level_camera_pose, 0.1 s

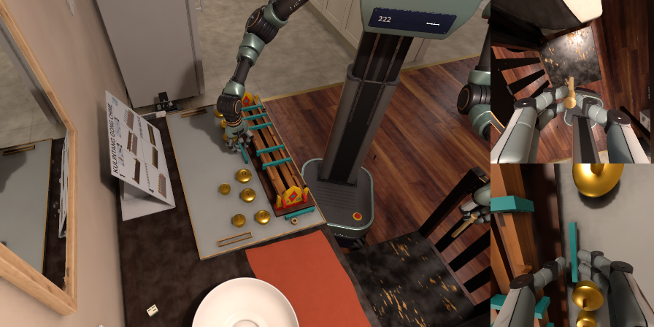R -14 990 901, 18 98 6, -93 19 -31, 17, tips 0 -17 146, 12 16 147, -12 16 147. L 655 832 481, 0 100 0, -100 0 4, 7, tips 0 12 145, 12 -12 146, -12 -12 146. Base. Camera 1800, 0 77 63, 100 0 0
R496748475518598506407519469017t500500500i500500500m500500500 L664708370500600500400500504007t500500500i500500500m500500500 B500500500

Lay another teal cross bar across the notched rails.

R496749475518598506407519469016i500499500 L664708370500600500400500504000t500487494i500510496m500512495
